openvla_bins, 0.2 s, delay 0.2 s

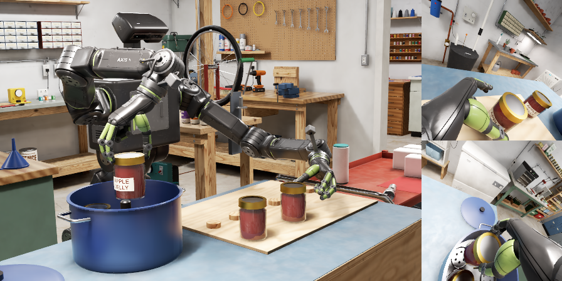R -186 33 1242, 3 98 18, -93 9 -36, 64, tips 16 8 125, 24 86 125, 6 87 125, -10 42 56, -22 42 51. L 274 141 1560, -68 54 -49, -64 -12 75, 96, tips 15 11 123, 24 -102 125, 7 -104 125, -10 -40 66, -21 -39 59. Base. Camera 1383, -3 -98 -17

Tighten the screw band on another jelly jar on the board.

128 128 128 128 128 128 130 128 128 128 128 128 128 128 128 128 128 128 128 128 128 128 128 128 128 128 128 128 255 128 128 128 128 128 128 128 128 128 128 128 128 128 128 128 128 128 128
